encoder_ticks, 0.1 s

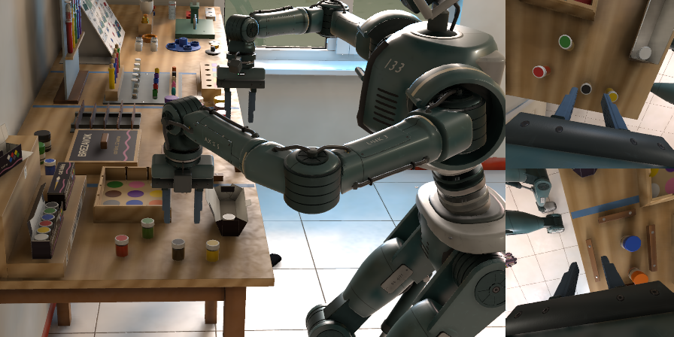R joints 88 79 -85 119 97 -87 -50, 373 -322 127, 1 15 -99, 100 -1 1, 42. L joints 80 31 -80 87 85 -89 -37, 514 120 90, 1 -11 -99, -100 2 -1, 44. Torso joints 345. Base. Camera 536 1478 780, -10 -91 -40, -99 9 4
3049,2947,1078,3402,3153,1060,1483,42,2963,2405,1135,3033,3013,1036,1631,44,345,0,0,2048

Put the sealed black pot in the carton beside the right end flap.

3049,2947,1078,3402,3154,1060,1483,42,2935,2401,1125,3012,2991,1064,1612,44,345,0,0,2048
